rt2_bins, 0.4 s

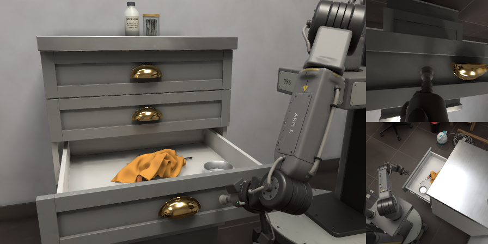R 493 162 34, 21 -84 -50, 90 37 -24, 40. Camera 789 755 409, -30 -92 -27, -95 31 0

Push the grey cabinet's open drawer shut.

0 128 84 128 128 128 128 0
